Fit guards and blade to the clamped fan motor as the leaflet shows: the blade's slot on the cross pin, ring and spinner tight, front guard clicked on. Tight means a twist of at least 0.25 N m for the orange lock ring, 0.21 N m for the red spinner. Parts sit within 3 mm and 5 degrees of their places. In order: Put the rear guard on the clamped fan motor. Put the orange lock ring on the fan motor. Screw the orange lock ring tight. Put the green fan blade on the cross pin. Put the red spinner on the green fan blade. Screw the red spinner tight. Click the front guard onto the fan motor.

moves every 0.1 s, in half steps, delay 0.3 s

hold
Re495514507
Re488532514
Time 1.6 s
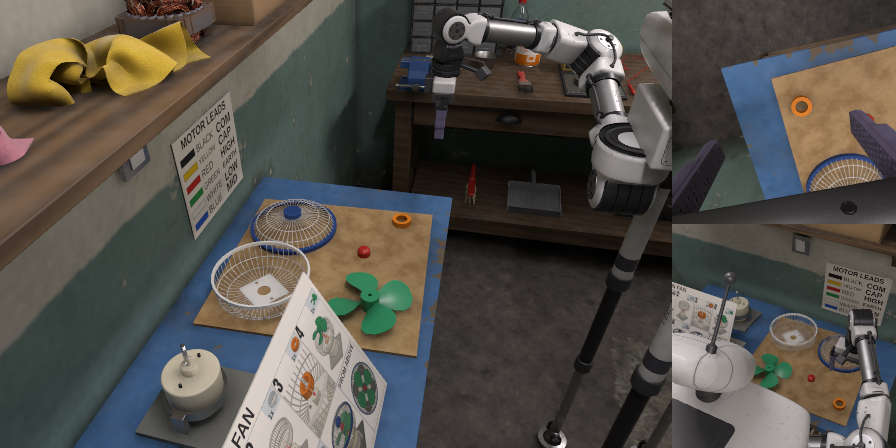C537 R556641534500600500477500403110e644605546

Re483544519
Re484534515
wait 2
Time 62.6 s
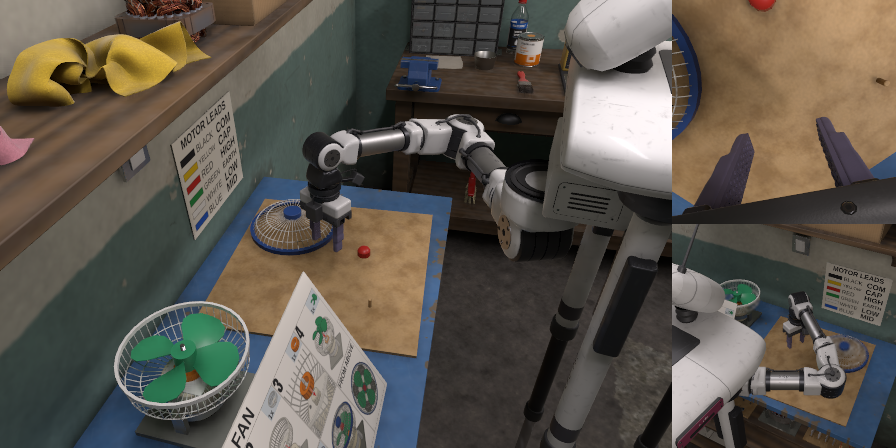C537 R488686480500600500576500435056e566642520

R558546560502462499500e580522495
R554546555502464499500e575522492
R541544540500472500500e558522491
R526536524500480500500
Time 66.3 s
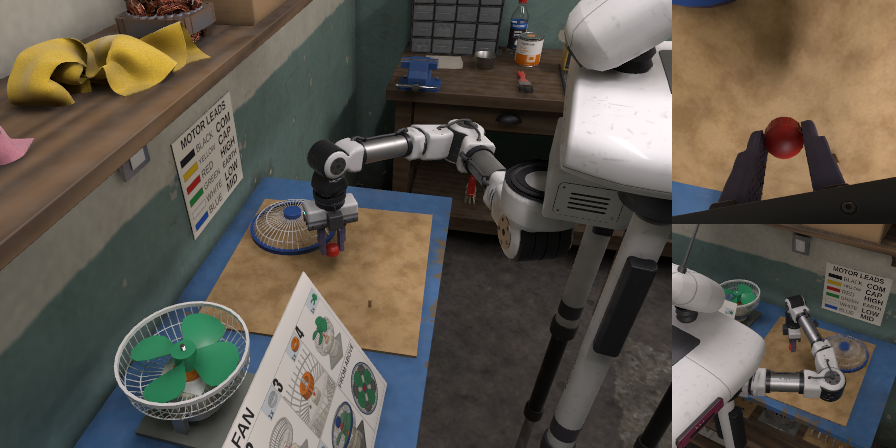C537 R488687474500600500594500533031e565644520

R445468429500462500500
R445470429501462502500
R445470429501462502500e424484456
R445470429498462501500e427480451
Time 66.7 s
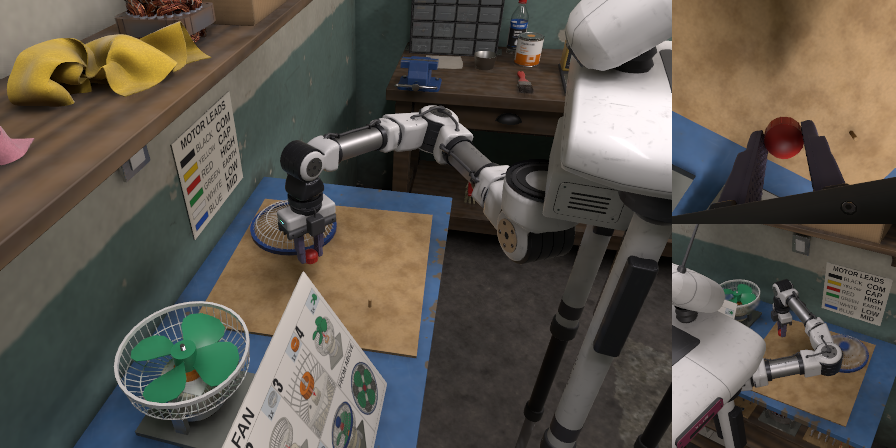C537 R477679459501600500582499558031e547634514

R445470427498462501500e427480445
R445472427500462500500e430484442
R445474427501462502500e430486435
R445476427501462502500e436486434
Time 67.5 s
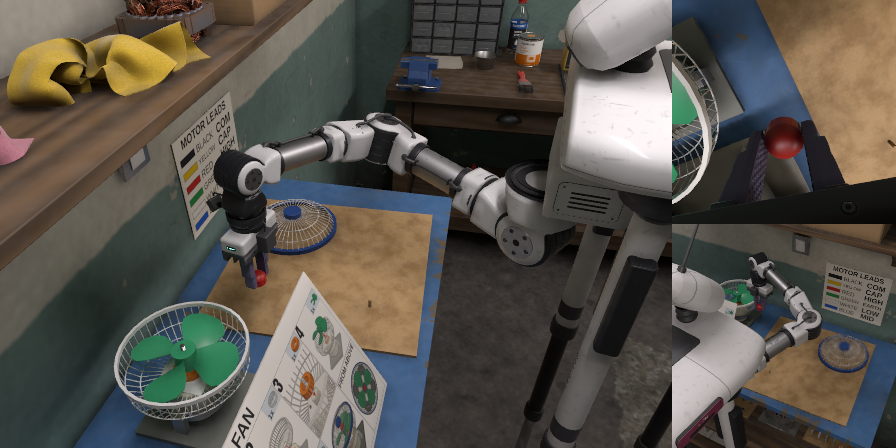C537 R454667428500600500539500592031e516627491

R442486424501462502500e455490413
R442490424501462502500e458494408
R444502425500462500500e461500405
R446514431499464502500e468508414
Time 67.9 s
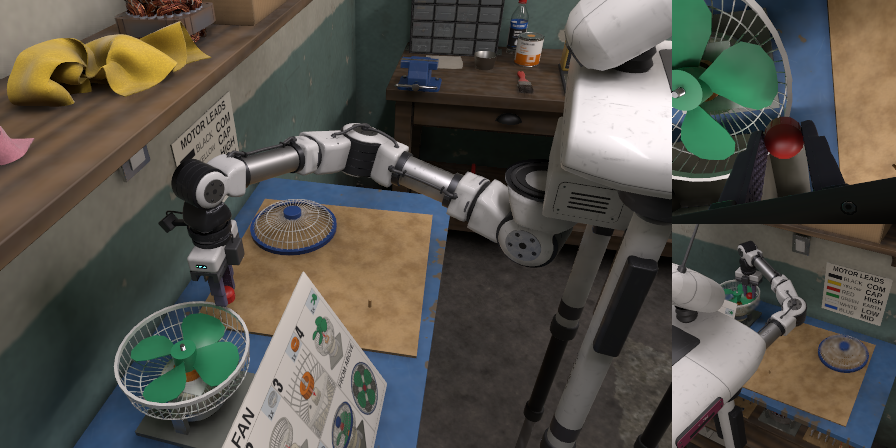C537 R442662413501600500512500599031e505625475

R460524449499470502500e480512439
R477530471501478502500e490512467
R491522490
hold
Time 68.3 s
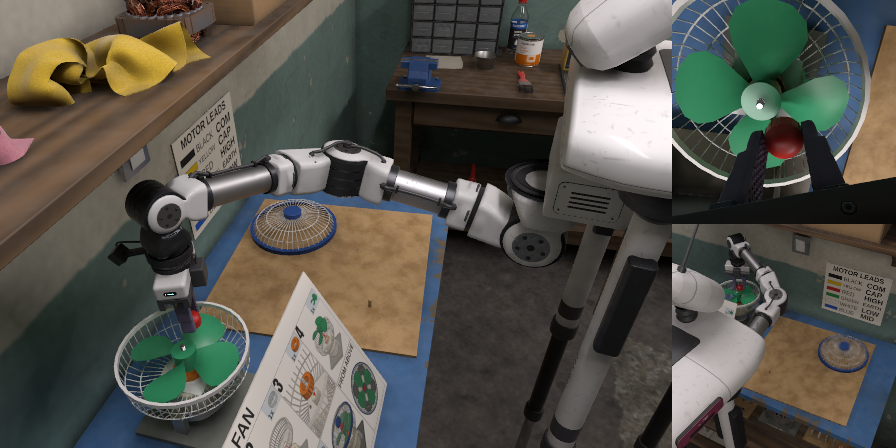C537 R431662397501600500485500599031e496625456

R501500502498500501500
R501500502
hold
hold
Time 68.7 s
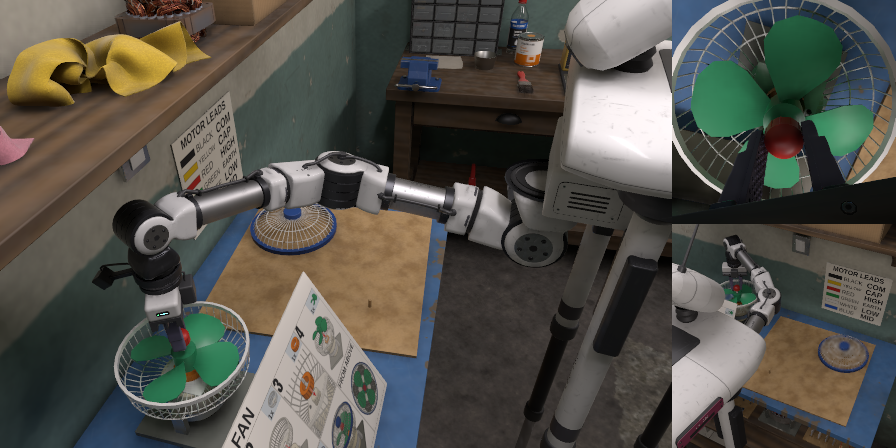C537 R428666393500600501475499597031e495626451

R500508500
R500516500
R500518500
R500514500
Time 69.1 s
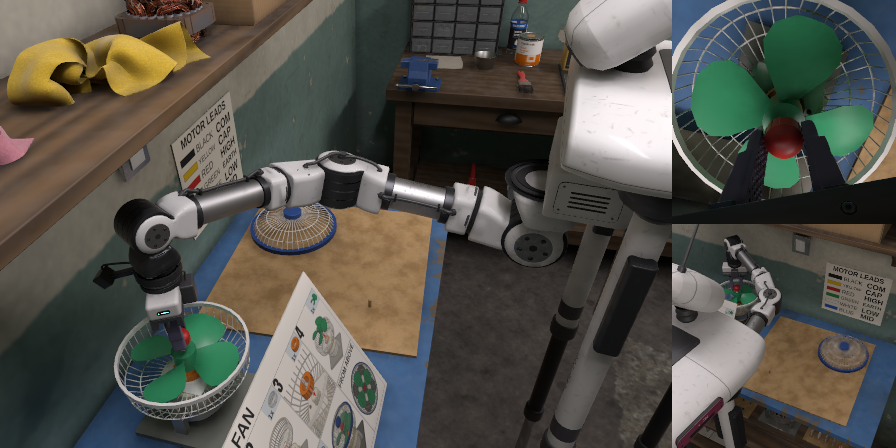C537 R428666393500600500475500597031e495626452

R500512500
R500510500
R500506500
hold
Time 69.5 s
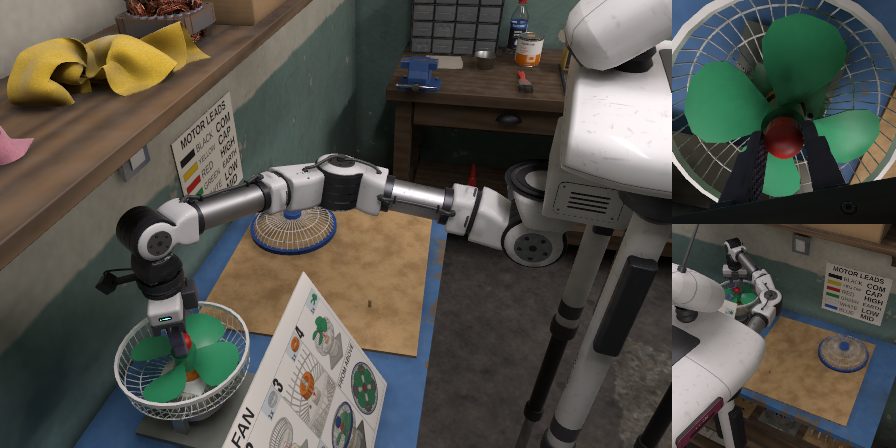C537 R428670393500600500475500597031e495628452

hold
R500506500500544500500
R500506500502588499500e499498498
R500506500502610499500
R500506500502610499500e502496501
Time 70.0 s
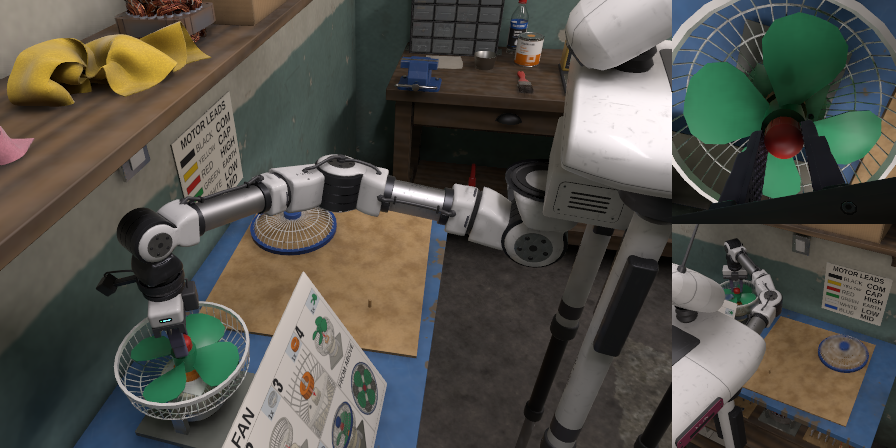C537 R428670393500600500477500597031e495629452

R500506500501610498500
R500506500501612498500e502496499
R500506500501612498500
R500506500502612499500
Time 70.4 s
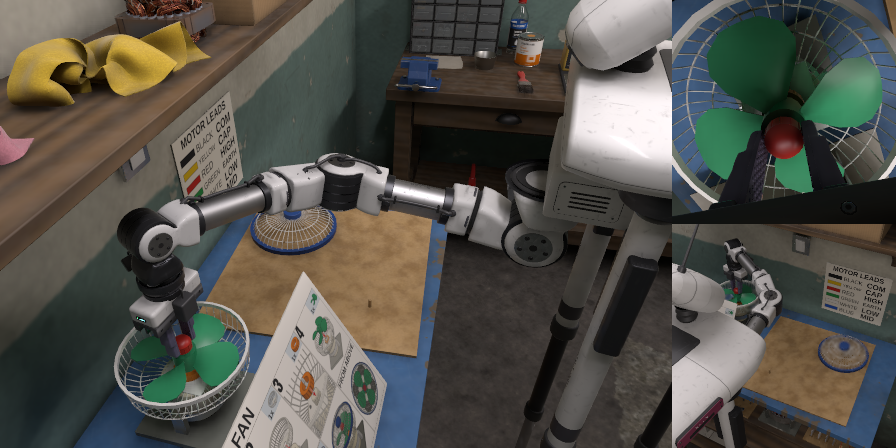C537 R428670393500600500551500586031e495628452

R500506500501612498500e502494499
R500506500501612498500
R500506500501610498500
R500506500501610498500e502496499
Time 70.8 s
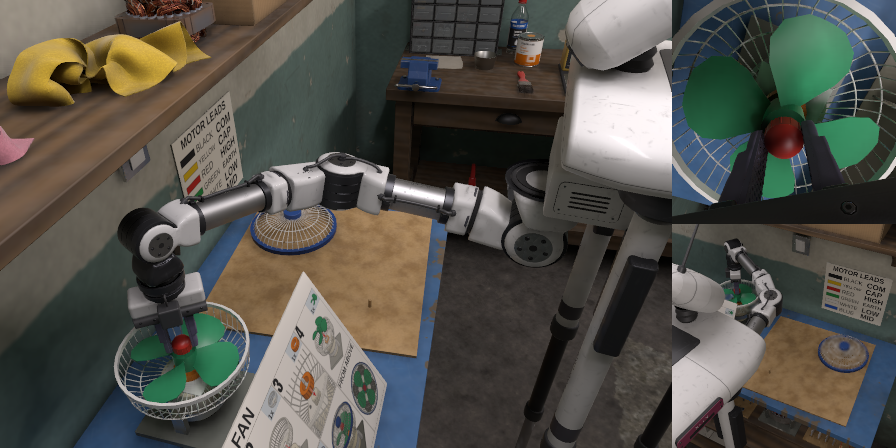C537 R428670393499600500597501524031e495628452

R500506500499612498500
R500506500499612498500
R500506500501612498500e502498499
R500506500501612498500
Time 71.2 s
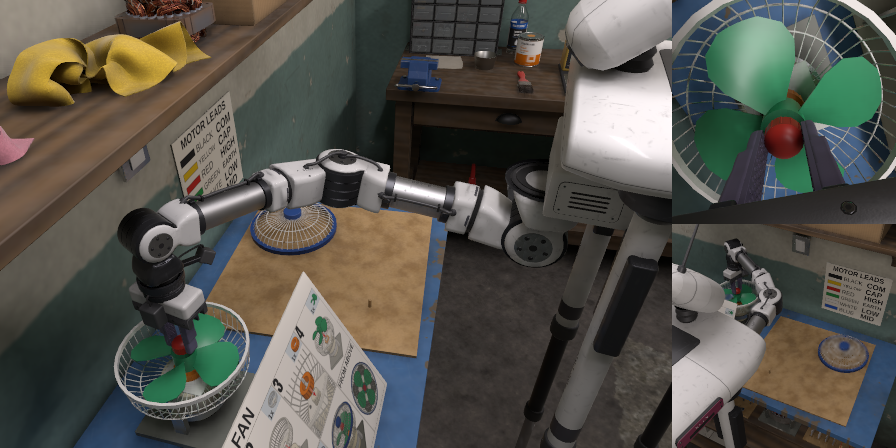C537 R428670393499600500586500448031e495626452

R498506501499612498500e502490499
R498506501499612498500
R498506501500612500500
R498506501500610500500e500494500
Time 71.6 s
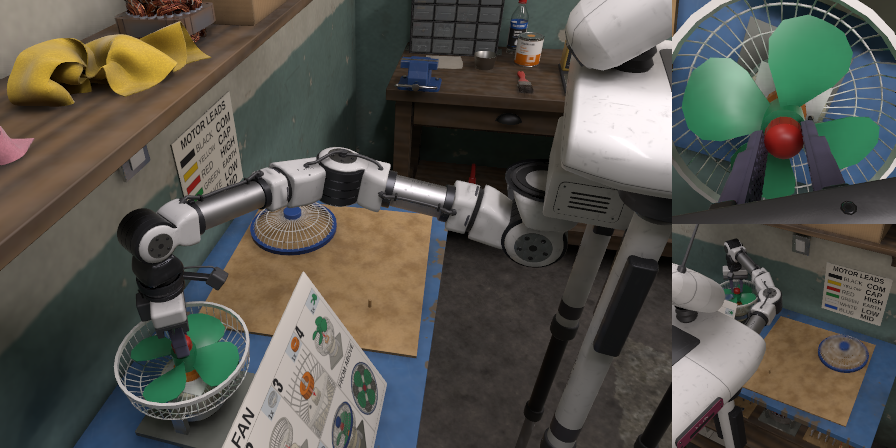C537 R428670393500600500523500403031e495625452

R498506501502610499500
R498506501502612499500
R498504501500612500500e499492498
R498504501502612499500
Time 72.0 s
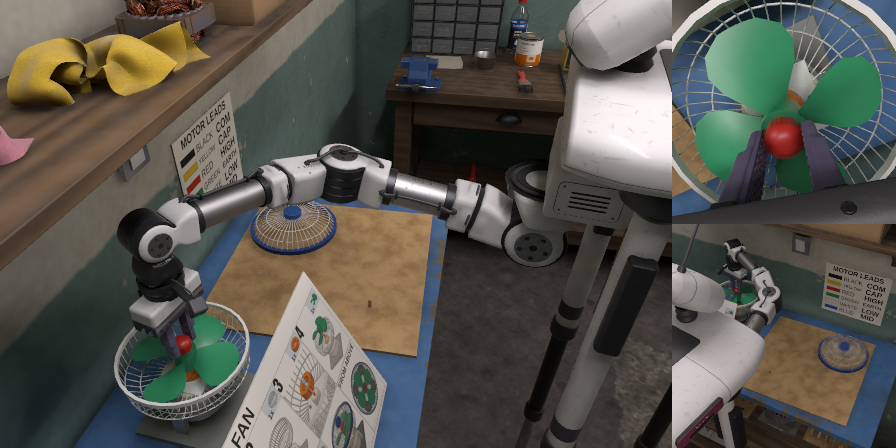C537 R428670393500600500448500415031e496624452

R500504500501612498500e503488497
R500504500499612498500
R500504500501612498500
R500504500501604498510e503490497
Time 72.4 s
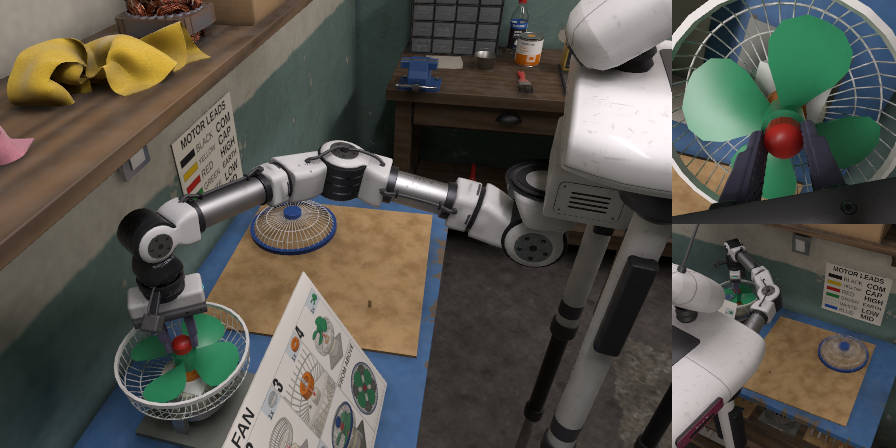C537 R428670393500600500402500478031e496622452

R500504500499568498509
hold
hold
hold
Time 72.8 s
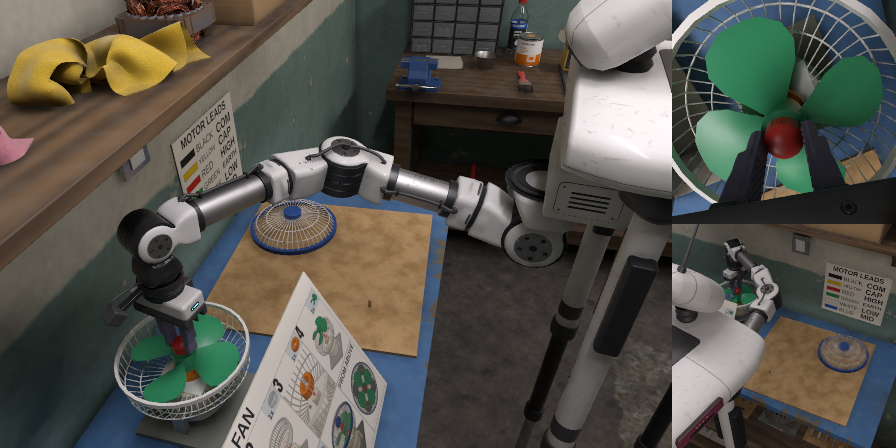C537 R428670393500600500413500550031e496620452

hold
hold
hold
R500500500500492500500
R500500500500454500500
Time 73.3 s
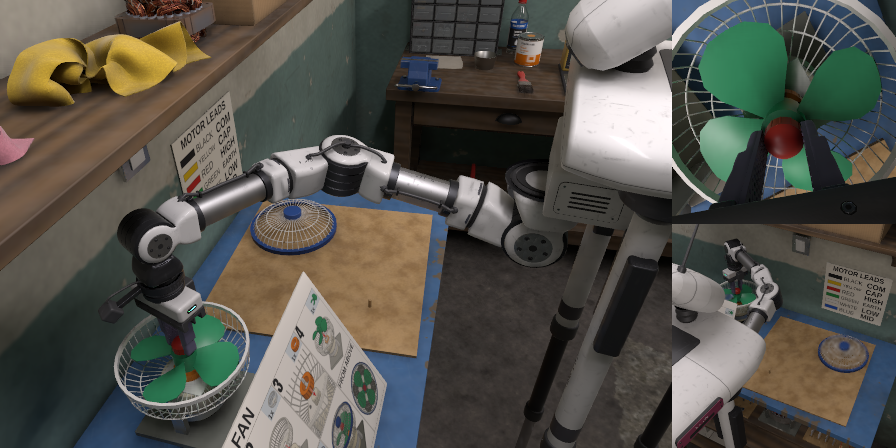C537 R428670393500600500416500554033e497619452

R500500500500412500500e498508501
R500500500500388500500
R500500500500384500500e501508502
R500500500498384501500
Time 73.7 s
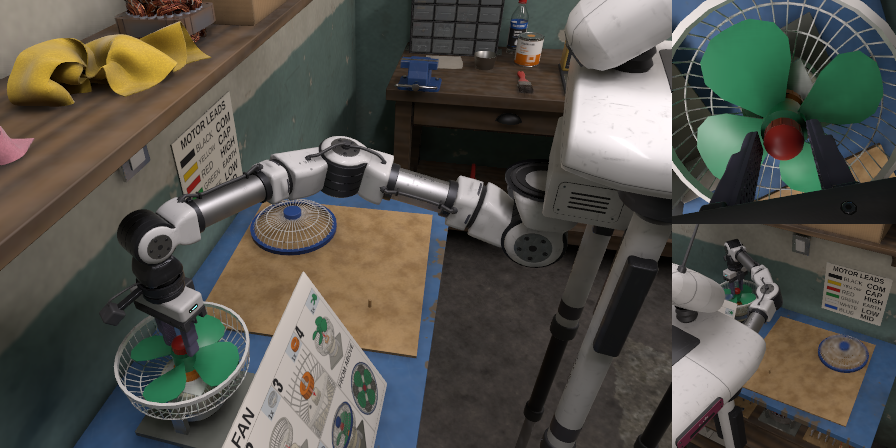C537 R428671393500600500410500543040e496620452

R500500500498384501500e498506501
R500500500500382500500
R500500500500382500500
R500500500500384500500e498508499
